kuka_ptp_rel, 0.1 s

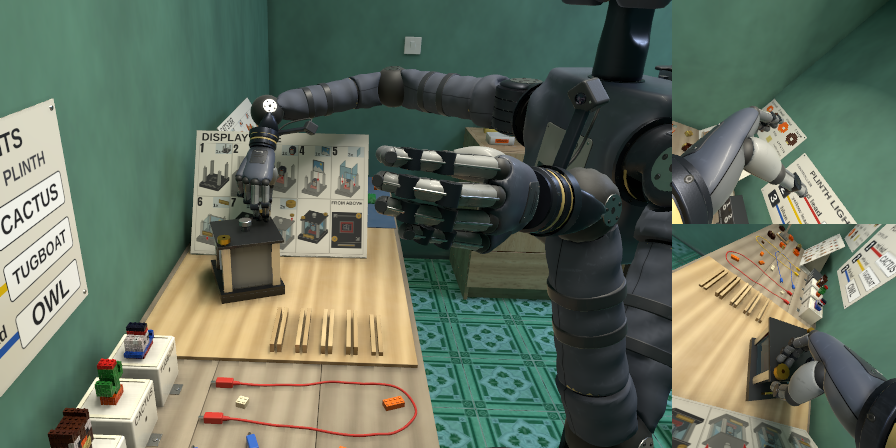R joints 89 60 -98 74 126 -65 -68, 572 -345 153, 0 0 -100, 31 95 0, 31, tips 15 24 124, 24 70 125, 6 69 125, -10 40 66, -22 39 60. L joints 24 19 16 140 -1 -64 95, 516 363 482, 95 -28 14, -25 -95 -22, 96, tips 15 12 123, 21 -106 124, 4 -106 125, -13 -107 122, -28 -104 102. Torso joints 696. Base. Camera 643 765 608, -19 -90 -40, -98 19 3

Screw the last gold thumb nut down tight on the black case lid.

R: PTP_REL {A1 -0.71, A2 -3.95, A3 1.19, A4 -6.18, A5 0.13, A6 -8.02, A7 -9.83}
R: GRIP(30.6)
